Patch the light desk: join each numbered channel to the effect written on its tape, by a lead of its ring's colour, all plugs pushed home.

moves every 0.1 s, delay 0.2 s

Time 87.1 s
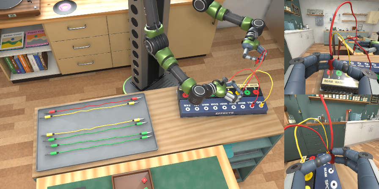C554 R620773457598514485485494401003t500490626i512509630m488512631e516749519 L647766502513509401401507488003t500509625i512489630m488488630e588752611

hold
hold
hold
hold
hold
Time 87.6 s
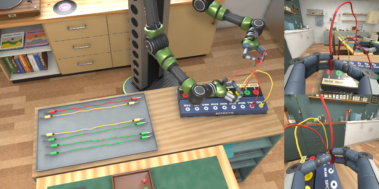C554 R620773457598514485485494401003t500490626i512509630m488512631e516749519 L647766502513509401401507488003t500509625i512489630m488488630e588752611

R504504501
R510510502501500500500
R519519502
R525527503502500500500
R526531502502500500500
R522530502
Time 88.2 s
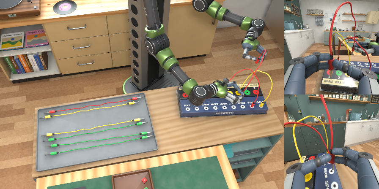C554 R622776457598514485485495401003t500490626i512509630m488512631e517748517 L647766502513509401401507488003t500509625i512489630m488488630e588752611

R516524501
R510518501
hold
hold
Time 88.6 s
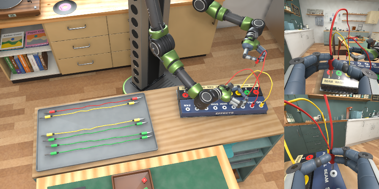C554 R630785457598514485486496401003t500490626i512509630m488512631e523745512 L648766502513509401401507488003t500509625i512489630m488488630e588752611

hold
hold
hold
hold
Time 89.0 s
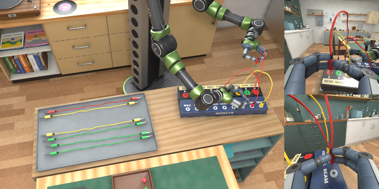C554 R631788457598514485485496401003t500490626i512509630m488512631e525744510 L647766502513509401401507488003t500509625i512489630m488488630e588752611

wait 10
R499501500
R499503500
R498505499
R498507499500500499500
R498508499
R498508500
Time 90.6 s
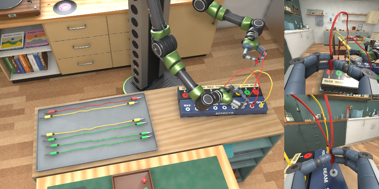C554 R631789457598514485485496401003t500490626i512509630m488512631e525744510 L647766502513509401401507488003t500509625i512489630m488488630e588752611

R499506500
R499504501
hold
hold
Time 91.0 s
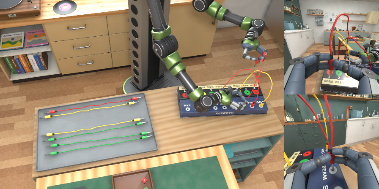C554 R631791457598513485485497401003t500490626i512509631m488512631e526743508 L647766502513509401401507488003t500509625i512489630m488488630e588752611

R499500500
hold
hold
hold
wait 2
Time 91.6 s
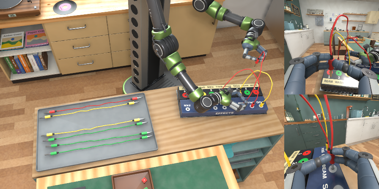C554 R630792457598514485485497401003t500490626i512509631m488512631e527743508 L647766502513509401401507488003t500509625i512489630m488488630e588752611

hold
R499499500
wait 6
R499501500
R499504500
R499507500
R499510500
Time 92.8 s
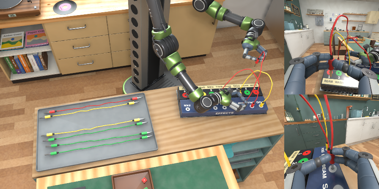C554 R630792456598513485485497401003t500490626i512509631m488512631e527743508 L647766502513509401401507488003t500509625i512489630m488488630e588752611

R499512500
R499515501
R499516501
R499516501
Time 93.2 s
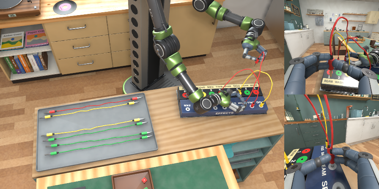C554 R630795456598513485485497401003t500490626i512509631m488512631e528742506 L647766502513509401401507488003t500509625i512489630m488488630e588752611

R498517501
R499514501
hold
hold
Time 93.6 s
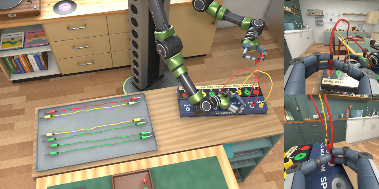C554 R630798456598512485486497401003t500490626i512509630m488512631e531739502 L647766502513509401401507488003t500509625i512489630m488488630e588752610

hold
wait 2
R499506502t500515490i500486491m500484490
R500504502501500502500t500506496i500495495m500493494
R501501502t500494502i500506499m500503498
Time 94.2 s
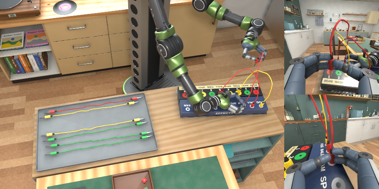C554 R630798457598512485486496401003t500490626i512509630m488512631e532738501 L647766503513508401401507488003t500509625i512489630m488488630e589752610

R501500502t500490504i500510501m500507500
R501499502t500488504i500511501m500508500
R499499501t500490504i500511502m500507501
R496496501t500497501i500505501m500503500
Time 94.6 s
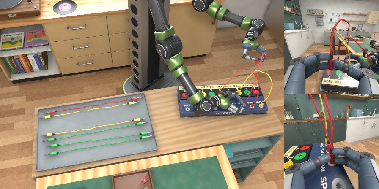C554 R631798457598514485486497401009t500487627i512511628m488514630e531739503 L647766502513509401401507488003t500509625i512489630m488488630e589752610

R491497503i500501500
R483496504i500498500
R476495505m500499500
R466493506
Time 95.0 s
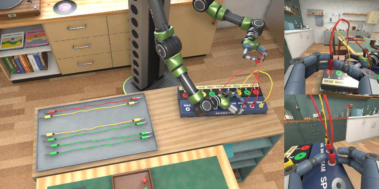C554 R630798457598514485486497401025t500479630i512521631m488520630e529740504 L648766502513509401401507488003t500509625i512489630m488488630e588752611

R458491507 L499500500
R450488508 L500503496
R445485509 L501508490
R444482510500501499500 L504518480501500500500
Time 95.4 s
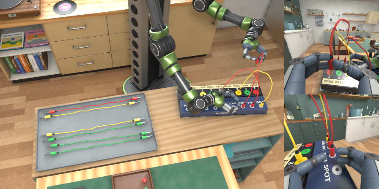C554 R621797458598514485486497401023t500479630i512519630m488519630e522745511 L647766502513509401401507488003t500509625i512489630m488488630e588752611

R445480513500501499500 L505525472
R455479509499503499500 L505525472502500500500
R468481506499503499500 L505521477
R478483504500504499500 L504517481
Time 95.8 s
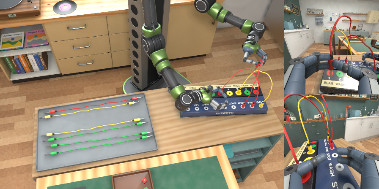C554 R605792460598514485485497401022t500480630i512519630m488519630e511750523 L648770497513509401401507488003t500509625i512489630m488488630e592752608

R483484503500504499500 L503515484501499500500
R484484504500504500500 L502513485
R484483504500504500500 L502514485
R479476505500507500500 L504518481501500500500
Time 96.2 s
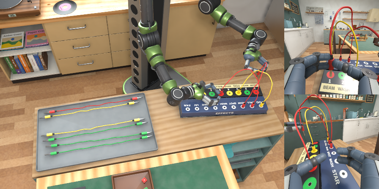C554 R596786462597514481481497402022t500480630i512519630m488519630e506751531 L650776490513510401401507488003t500509625i512489630m488488630e596751603

R475469505500509500500 L504523476
R475468505500509499500 L504524475
R480473504500507499500 L503522477
R487483503 L502517483
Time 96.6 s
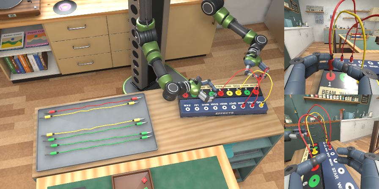C554 R590780463596514475475497403022t500480630i512519630m488519630e502752539 L651782485513511401401507487003t500509625i512489630m488488630e601749598

R493491502 L501512488
hold
R499499502500501500500
hold
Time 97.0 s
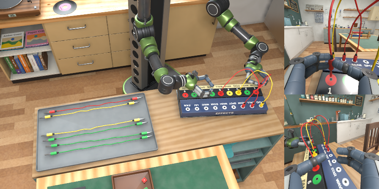C554 R585773463594514469469497405022t500479630i512519630m488519630e500752545 L652788478513511401401507487003t500509625i512489630m488488630e606747592

hold
hold
hold
L500501501
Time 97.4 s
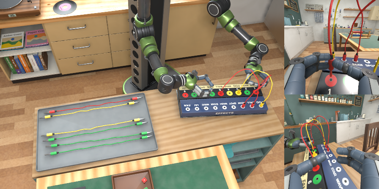C554 R585773464594514468468497405022t500479630i512519630m488519630e500752546 L652789478513511402401507487003t500509625i512489630m488488630e606746591

L500503501
L499505502
L499507502499500500500
L499508502
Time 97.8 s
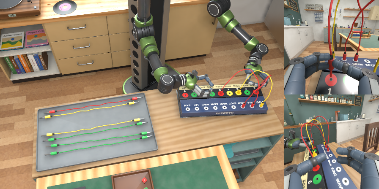C554 R585773464594514468468497405022t500479630i512519630m488519630e500752546 L652789478513511402401507487003t500509625i512489630m488488630e607746591

L499508502
L499507501
L499506501
hold
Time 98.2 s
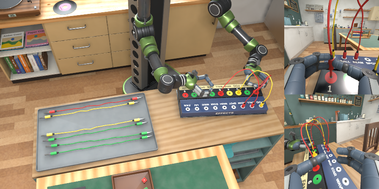C554 R585773464594514468468497405022t500479630i512519630m488519630e500752546 L652792478513510401401507487003t500509625i512489630m488488630e608746590

hold
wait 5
L499498500
hold
hold
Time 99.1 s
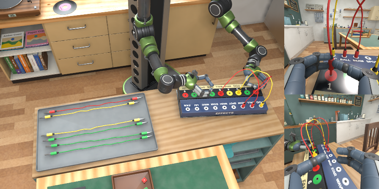C554 R585773464594514468468497405022t500479630i512519630m488519630e500752546 L652793478513511401401507487003t500509625i512489630m488488630e608746589

hold
L500501500
R499499500 L500504500
L500508500
L499511501
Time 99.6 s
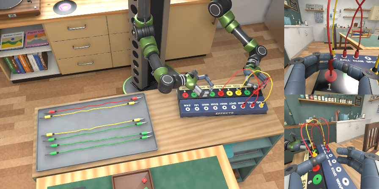C554 R585773464594514468468497405022t500479630i512519630m488519630e500752546 L652793478513511401401507487003t500509625i512489630m488488630e608746590

L499514501
L498517502
L498519501
L498519501
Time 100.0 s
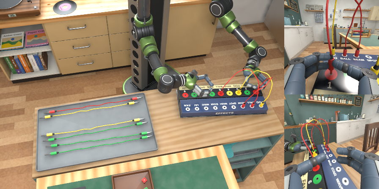C554 R585773464594514468468497405022t500479630i512519630m488519630e500752546 L652795478513510401401507487003t500509625i512489630m488488630e609745588

L498519501
L498519501
L498511501500500500500
L498511501
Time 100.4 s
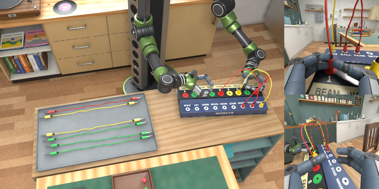C554 R585773464594514468468497405022t500479630i512519630m488519630e500752545 L652799478513510401401507487003t500509624i512489630m488488630e612743586

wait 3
L499508500t500484490i500516490
L499505499502500501500t500490494i500511493m500511493
L500503498t500501501i500501498m500501498
L500501497501500501500t500510504i500493500m500494500
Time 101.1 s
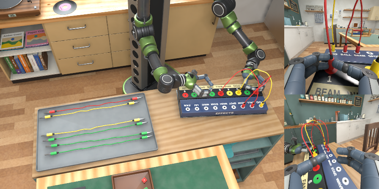C554 R585773464594514468468497405022t500479630i512519630m488519630e500752545 L652799478513509401401508487003t500509624i512489630m488488630e612743585

Lt500512506i500492501m500493501
L500500498t500512505i500491501m500493501
L499498503t500506503
L498497509t500501500i500499500
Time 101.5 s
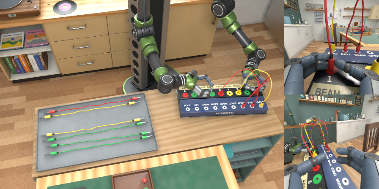C554 R585773464594514468468497405022t500479630i512519630m488519630e500752545 L652799478513511402401507487015t500516628i512484630m488484630e612743586

L497496518
L496495525t500498499m500501500
L495494534
L494490541t500499500
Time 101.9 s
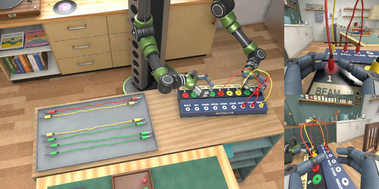C554 R585773464594514468468497405022t500479630i512519630m488519630e500752546 L652799479513511401401507487024t500521630i512480630m488480630e610744587

L493484547
L492477549
L493467547
L494458543
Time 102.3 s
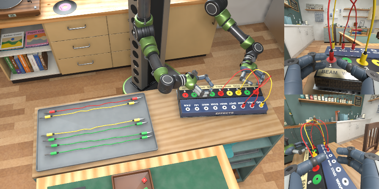C554 R585773464594514468468497405022t500479630i512519630m488519630e500752546 L650796490513511401401507487022t500520629i512481630m488481630e603749598

L494453537
L495453532
L495461525
L497470519
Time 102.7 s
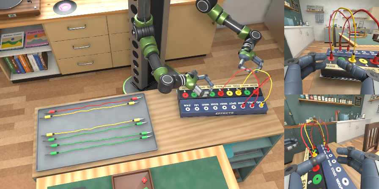C554 R585773464594514468468497405022t500479630i512519630m488519630e500752546 L649785504513511402401507487022t500520629i512481630m488481630e591752608

L498482511
L499490506
hold
hold
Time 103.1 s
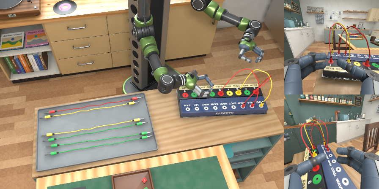C554 R585773464594514468468497405022t500479630i512519630m488519630e500752545 L647775510513511402401507487022t500520629i512481630m488481630e586752613

hold
B500499499
B500497493
B499492482
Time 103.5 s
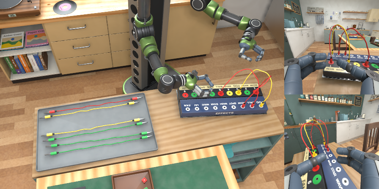C554 R585773464594514468468497405022t500479630i512519630m488519630e500752545 L648774511513511401401507487022t500520629i512481630m488481630e585752613

B498486467
B497479454
B497475443
B496471434
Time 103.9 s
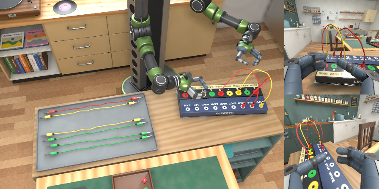C554 R574773458592514462462497407022t500479630i512519630m488519630e495752545 L639774502507510401400506494022t500520629i512481630m488481630e584752609

B496468427
B495466422
B495466420
B494466421
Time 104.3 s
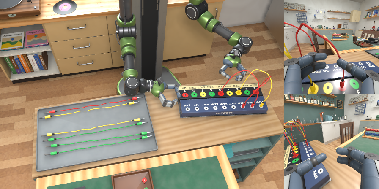C554 R536773445583514445445497416022t500479630i512519630m488519630e478752546 L609774475488510401401507513022t500520629i512481630m488481630e576752592

B495467424
B495470430
B496474439
B497478449
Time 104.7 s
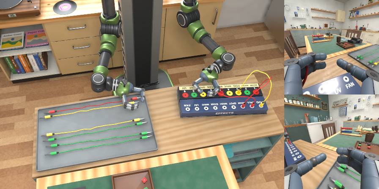C554 R491773440569514429428497431022t500479630i512519630m488519630e457752552 L569774453466511406406507535023t500520629i512481630m488480631e563752575

Lm500516499 B499483459
Lm500517499 B500488472
Lm500517498
Lm500517498
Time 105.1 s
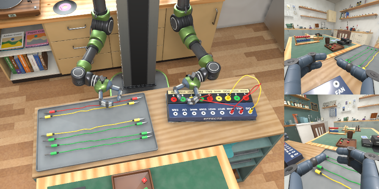C554 R465773443558514420419497441022t500479630i512519630m488519630e444752558 L544775446455510411411505546027t500520629i512481630m488472631e552752565

Lm500516497
Lm500514498
hold
hold
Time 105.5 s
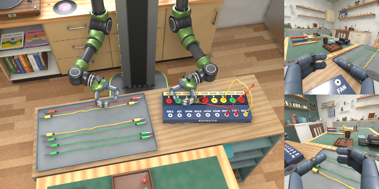C554 R463773442557514419419497442022t500479630i512519630m488519630e442752559 L542775444453510412412505547021t500520629i512481630m488482630e550752563

L497499500500500500500m500507498
hold
Lm500506498
R498500501t500502499i500498500m500498500 Lt500498500i500502500m500505499
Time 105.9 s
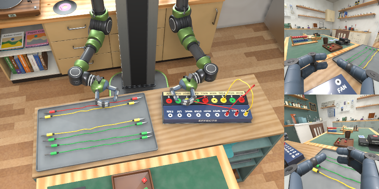C554 R463773442557514419419497442022t500479630i512519630m488519630e442752559 L542775444454510412412505547020t500520629i512481630m488484630e550752563

R493502499500499503500t500503498i500498499 L492500499502503497500t500498499i500501500m500502500
R486506495500499507500t500502500i500498500 L486503496505506494500t500498500i500502500m500500501
R473512489500497516500t500503499i500498499m500498499 L476508492510511489500m500498500
R460519483501495523500t500500501i500500501m500500501 L465512487514515485500m500501500
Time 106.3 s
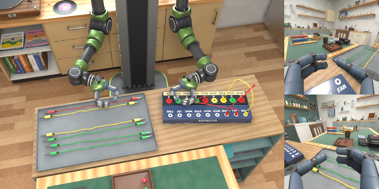C554 R462773442557514419419496441019t500481629i512518630m488517630e442752558 L542775444453511412412505548019t500519629i512482630m488484630e550752563

R447525478502493530500 L454516483518519480500
R439529475503492534500 L445517480520521476500m500511499
R433531474504491536500 L439517479521523472500m500517498
R431531473505491537500 L436517478521523469500m500522498
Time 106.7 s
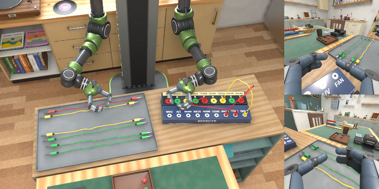C554 R452779437557528423426477437018t500482629i512517631m488517631e439752550 L536781443445530422420507559025t500518629i512483630m488469632e552752558

R430529475506490538500 L440520482520522466500m500519497
R433526477508489538500 L444520485518520465500m500518497
R434523481509489538500 L446518489516518464500
R433521483511489538500 L445517492514517462500m500515496
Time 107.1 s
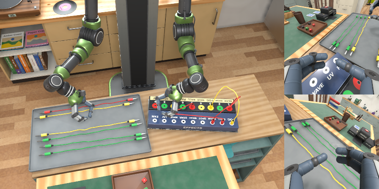C554 R431790429548552430446455429018t500482629i512517631m488517631e432750536 L519789437444561444436512576020t500518629i512483630m488480631e553750543

R432518486512489537500 L446516497512515461500
R432516488514489537500 L448515501509514460500
R433514492516489536500 L453514508505513459500m500509497
R435512496517489535500 L458512514502512458500
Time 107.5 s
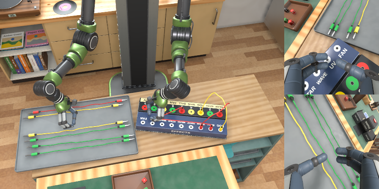C554 R411797424531575442475447419018t500482629i512517631m488517631e425746522 L507796436463585461453519586016t500518629i512483630m488486630e547745529

R438510499518490534500 L465510520499510459500m500506498
R442509502517491532500 L470508524497508461500m500505498
R452507503515493526500 L475505524496507468500m500504498
R463506503512495520500 L479503521496506474500m500503499
